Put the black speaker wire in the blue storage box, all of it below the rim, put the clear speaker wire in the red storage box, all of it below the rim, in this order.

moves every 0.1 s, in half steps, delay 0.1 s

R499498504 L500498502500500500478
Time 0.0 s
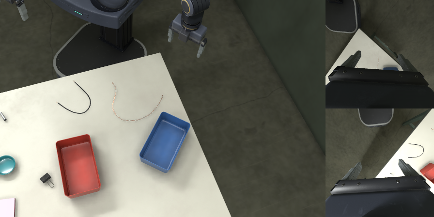C564 R396741455500600500585500448110e389670532 L547761439500600500585500448110e510667499

R490498514 L484504500500494500500
R474500530 L458512494500482500460
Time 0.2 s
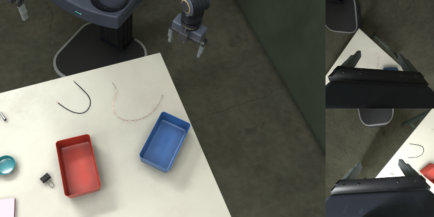C564 R396741456500600500585500448110e388670533 L546761439500600500586500449108e510667499

R462500544 L431518489500472500460
R461498546 L415522485500466500460
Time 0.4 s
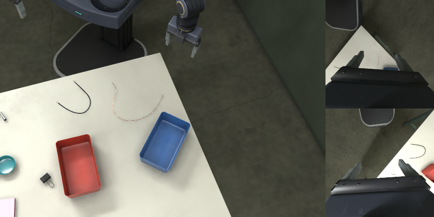C564 R393742459500600500585500447110e387669535 L542763438500600500589500455086e509667499

R473498532 L409526483500464500465
R487498517 L407530483500462500460
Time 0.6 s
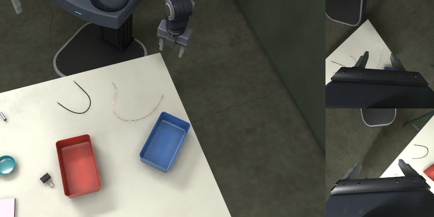C564 R389741463500600500585500447110e385668539 L533765436500600500594500466057e509667499

L407528483500462500472
L407528483498462500500
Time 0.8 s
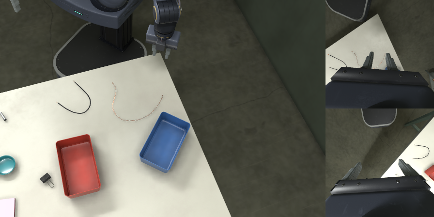C564 R389741464500600500585500447110e384668541 L521770434500600501598500482022e510668498

L407526483498462500500
L407528483500462502500
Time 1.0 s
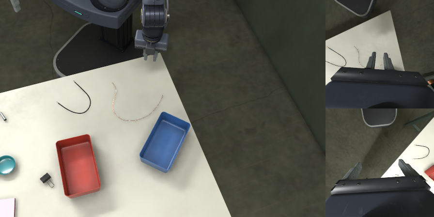C564 R389741464500600500585500447110e384668541 L512772432501600500600499495022e511668495

L405528482500460502500
L407528483500460500500
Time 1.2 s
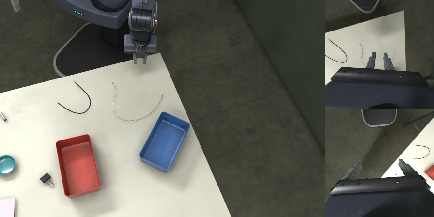C564 R389741464500600500585500447110e384668541 L504775430500600500600500506022e511669494

L409526483498462500500
L407526483498462501500
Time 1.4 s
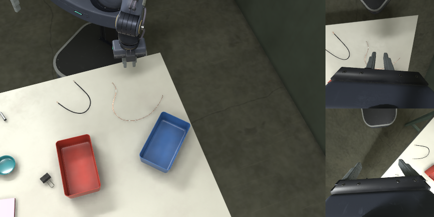C564 R389741464500600500585500448110e384668541 L493779427501600500597499523022e511671486

L407528483500462502500
L410528481500462500500
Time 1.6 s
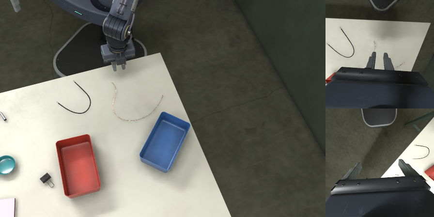C564 R389741464500600500585500448110e384668541 L485781426500600500595500533022e511672483

L413528484500462500500
L417528485500462502500
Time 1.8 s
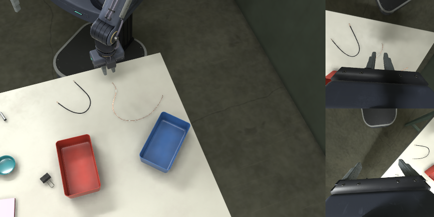C564 R389741464500600500585500448110e384668541 L474785423501600500588499548022e507676473

L425532487498462501500
L435534488498464500500e468526448
